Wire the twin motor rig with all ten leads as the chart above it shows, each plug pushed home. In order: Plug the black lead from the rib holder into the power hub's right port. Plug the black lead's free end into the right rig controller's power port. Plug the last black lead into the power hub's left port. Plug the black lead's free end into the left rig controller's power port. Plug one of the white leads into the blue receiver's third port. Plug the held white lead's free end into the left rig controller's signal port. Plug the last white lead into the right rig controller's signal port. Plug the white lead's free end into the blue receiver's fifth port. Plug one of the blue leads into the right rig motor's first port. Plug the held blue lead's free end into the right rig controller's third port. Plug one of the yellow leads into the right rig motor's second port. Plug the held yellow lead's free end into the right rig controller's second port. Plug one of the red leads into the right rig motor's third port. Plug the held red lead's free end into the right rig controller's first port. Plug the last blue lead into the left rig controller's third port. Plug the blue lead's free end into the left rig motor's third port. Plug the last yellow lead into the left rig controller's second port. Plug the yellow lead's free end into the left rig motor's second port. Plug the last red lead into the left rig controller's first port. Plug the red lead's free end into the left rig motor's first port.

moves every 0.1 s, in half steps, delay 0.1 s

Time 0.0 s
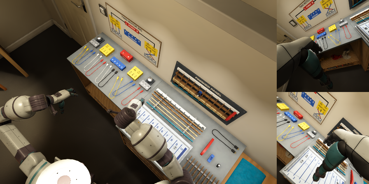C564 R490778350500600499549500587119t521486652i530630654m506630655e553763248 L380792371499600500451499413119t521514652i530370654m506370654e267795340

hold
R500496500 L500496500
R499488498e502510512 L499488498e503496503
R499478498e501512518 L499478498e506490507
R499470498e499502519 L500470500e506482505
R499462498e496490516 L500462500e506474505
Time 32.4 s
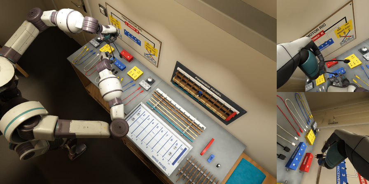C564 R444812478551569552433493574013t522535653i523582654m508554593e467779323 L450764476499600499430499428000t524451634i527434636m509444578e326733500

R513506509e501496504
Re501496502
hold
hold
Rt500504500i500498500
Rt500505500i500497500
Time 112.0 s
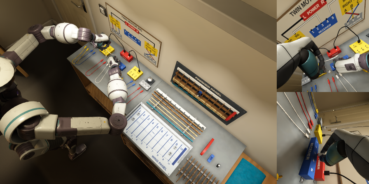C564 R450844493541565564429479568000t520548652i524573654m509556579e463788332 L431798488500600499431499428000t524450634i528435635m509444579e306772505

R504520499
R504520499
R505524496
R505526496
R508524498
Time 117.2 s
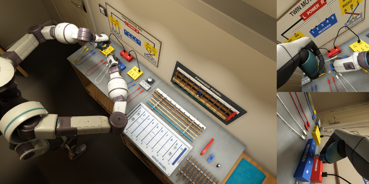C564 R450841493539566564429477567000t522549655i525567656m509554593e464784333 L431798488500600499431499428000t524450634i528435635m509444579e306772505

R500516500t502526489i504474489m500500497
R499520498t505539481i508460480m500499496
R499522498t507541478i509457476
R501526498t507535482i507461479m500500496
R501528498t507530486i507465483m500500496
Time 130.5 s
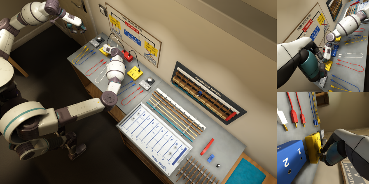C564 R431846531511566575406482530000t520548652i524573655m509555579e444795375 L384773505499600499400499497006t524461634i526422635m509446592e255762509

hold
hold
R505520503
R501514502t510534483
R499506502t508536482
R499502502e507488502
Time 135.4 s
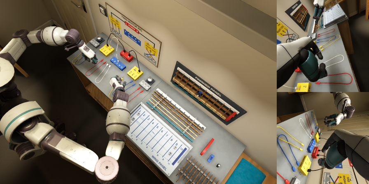C564 R468809418540567563424486563013t521534653i523583655m508554593e456752260 L402824468499600500412499547006t524461634i526422635m509446592e272788504

R547484434500510500500 L524590449500520500500
R538488447500508500500 L518588463499514498500
R532488455499506498500 L509584483499508498500
R522494468498504499500 L503570495e498524488
R510496484 L499550498
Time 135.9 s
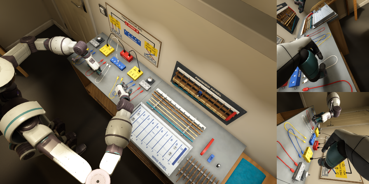C564 R478806404544566560428486568013t521534653i523583655m508554593e449749248 L406846460499600500418499557006t524461634i526422635m509446592e277798499

L500530500500500500500
L500514500
hold
hold
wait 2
R499500502
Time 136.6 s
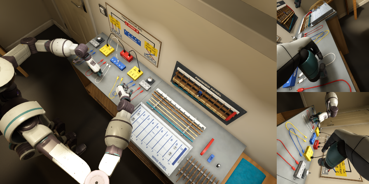C564 R478806404544567560428487568013t521534653i523583655m508554593e449749248 L406850459499600500418499557006t524461634i526422635m509446592e277800499

hold
hold
hold
L499516498
L498532499
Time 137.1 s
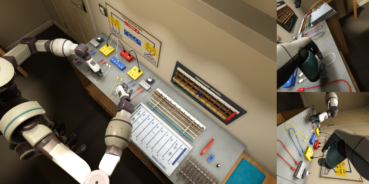C564 R478806404544567560428487568013t521534653i523583655m508554593e449749248 L406850460499600500418500557006t524461634i526422635m509446592e276800499

L497542497
L497544497499498498500
L498538499
L498524501502500499500
L499512498
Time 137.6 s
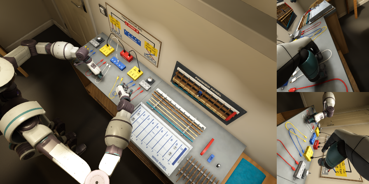C564 R478806404544567560428487568013t521534653i523583655m508554593e449749248 L405860459500600499417500556006t524461634i526422635m509446592e275804496

Li500500501
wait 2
Lt501499500i500500501
Lt500496500i500504501
hold
Lt500496500
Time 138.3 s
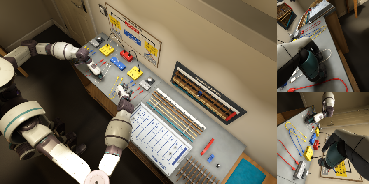C564 R478806404544567560428487568013t521534653i523583655m508554593e449749248 L405860459500600500418500557003t524459633i527425634m509446592e275804496

L498506501t500497500i500504501
Lt500497500
Lt500497500i500504501
Lt500497500i500504501
Lt500496500
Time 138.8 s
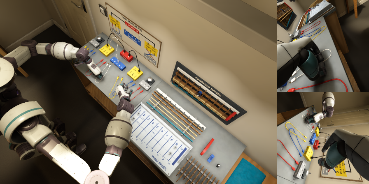C564 R478806404544567560428487568013t521534653i523583655m508554593e449749248 L405860459500600500418500557000t524454633i527430635m509446592e275804496

Lt500496500i500504501
Lt500496500
Lt500500499i500501500
Lt501497498i501503499m500500497
Lm500501496
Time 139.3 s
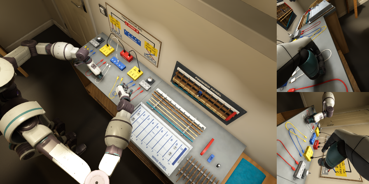C564 R478806404544567560428487568013t521534653i523583655m508554593e449749248 L405860459500600500418500557000t524451633i528434634m509446592e275804496

hold
Lm500500496
Lm500500496
Lm500500496
Lm500500496
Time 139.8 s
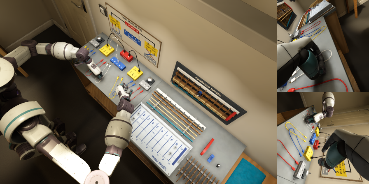C564 R478806404544567560428487568013t521534653i523583655m508554593e449749248 L405860459500600500418500557000t524451633i528434634m509446585e275804496

Lt500496498i500504499
Lt501492496i501507497m500499498
Lt502487493i502512494m500499498
L498500501m500499498
L499490502m500499497
L504480505500494500500t502486493
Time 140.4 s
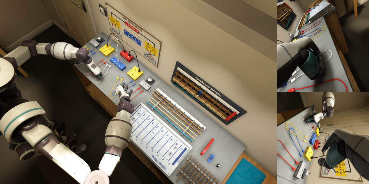C564 R478806404544567560428487568013t521534653i523583655m508554593e449749248 L405860459500600500418500557000t524450633i528435635m509445581e275804496

L511470509500488500500i502512493
L520458517500480500500
L528446525500472500500t502486492i502513492
L534436530500466500500e516476512
L536432531500462500500
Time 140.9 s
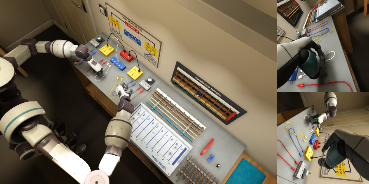C564 R478805404544567560428487568013t521534653i523583655m508554593e449749248 L410849463499600500409500541000t525450634i529435636m509444579e278800498

L536428531500462500500
L536430531500462500500
L537428533502462499500
L537428533502462499500
L537428533502460499500
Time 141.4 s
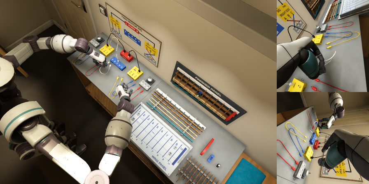C564 R478806404544567560428487568013t521534653i523583655m508554593e449749248 L420830472499600499400499507000t524450634i528435636m509444579e287795501

L534432531502462499500
L534432530502462499500
L531434528500462500500e545470505
L528436523500464500500e545468505
L522440518502464499500e544470501
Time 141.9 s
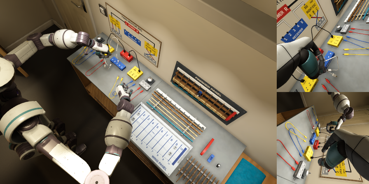C564 R478806404544567560428487568013t521534653i523583655m508554593e449749248 L429812481499600499404499471000t524450634i528435636m509444579e298788502

L516444512502462499500
L511446507502462499500
L513450496502462501500
L519450488502462501500
L530446476501468502500
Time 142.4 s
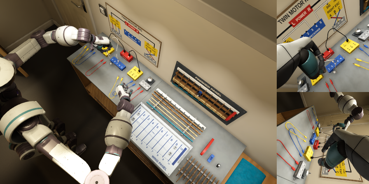C564 R478806404544567560428487568013t521534653i523583655m508554593e449749248 L433797483500600499420499440000t524450634i528435636m509444579e311782500

L540438467501474502500
L552426457502486501500e585450479
R499500502 L560422451e586444474
R494504514 L566434449e583450469
R488512531 L566456449500500500500e577462464
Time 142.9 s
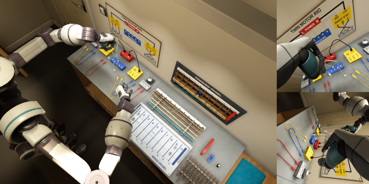C564 R478806404544567560428487568013t521534653i523583655m508554593e450749249 L446779473499600500431499428000t524450634i528435636m509444579e334769494

R482520551 L563480452e567476465
R476524568e535510554 L558494458e550470472
R472528581e542508571 L548502465e535458483
R469528593502500499500e544506583 L538496472e522452491
R464534594 L527500477e517466493
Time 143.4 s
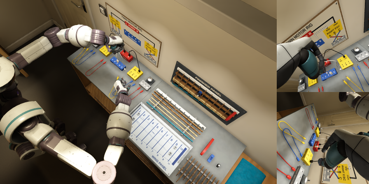C564 R472812421544567560428487568013t521534653i523583655m508554593e459752265 L462775461499600500431499428000t524450634i528435636m509444579e347759488

R465532592 L521498485e511474495
R470528582 L514500490e506482498
R475526570501500502500 L507502494e504494499
R481520554
R486512538
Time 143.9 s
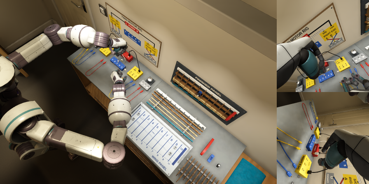C564 R464820443543567560428486568013t521534653i523583655m508554593e467756286 L466775458499600500431499428000t524450634i528435636m509444579e349756487

R494506516 L500498500
R497504503
hold
hold
hold
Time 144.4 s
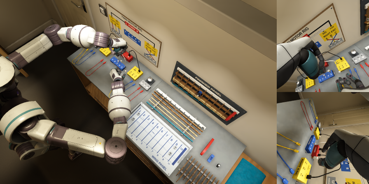C564 R463821446544567560428486568013t521534653i523583655m508554593e467758288 L466775458499600500431499428000t524450634i528435636m509444579e349756487

hold
hold
hold
hold
hold
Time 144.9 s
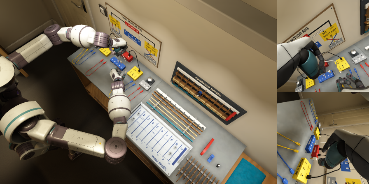C564 R463821446544567560428486568013t521534653i523583655m508554593e467758288 L466775458499600500431499428000t524450634i528435636m509444579e349756487

hold
hold
R503510510504508501500
R504520520507514504500
R505532524509518508500
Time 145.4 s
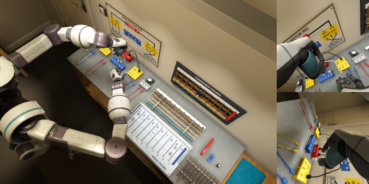C564 R463822448545566560431484570013t521534653i523583655m508554593e467764289 L466775458499600500431499428000t524450634i528435636m509444579e349756487

R508532527511520507500e484590509
R512532526512518505500e480586510
R518524524509514503500e483570511
R519518521505508503500
R517516516
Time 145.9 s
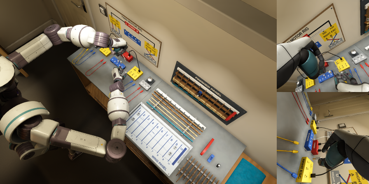C564 R466829454550565558443474578013t521534653i523583655m508554593e463781292 L466775458499600500431499428000t524450634i528435636m509444579e349756487

R516506512
hold
hold
hold
R499500498
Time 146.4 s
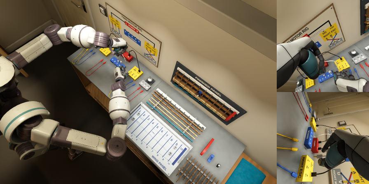C564 R469831456550564558443474578013t521534653i523583655m508554593e463781293 L466775458499600500431499428000t524450634i528435636m509444579e349755487

R502504491498498499500
R502506485495496497500
R503502489
hold
hold
